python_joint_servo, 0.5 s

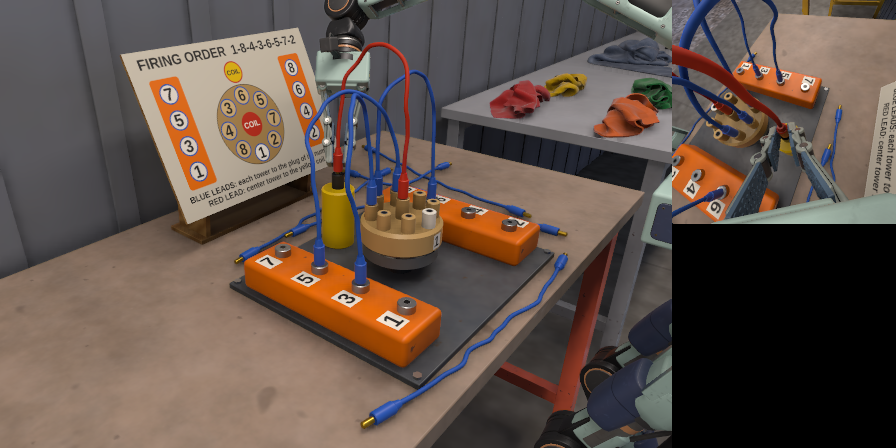R joints -4 59 20 55 20 81 -114, 569 294 981, -36 51 -78, 81 58 1, 16. Torso joints 364. Base. Camera -32 1007 1311, 58 -68 -45, -76 -65 0
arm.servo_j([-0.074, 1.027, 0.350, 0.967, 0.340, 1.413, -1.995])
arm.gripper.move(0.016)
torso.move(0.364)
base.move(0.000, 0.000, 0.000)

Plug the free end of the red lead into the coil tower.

arm.servo_j([-0.089, 1.043, 0.337, 0.985, 0.321, 1.373, -1.994])
arm.gripper.move(0.000)
torso.move(0.363)
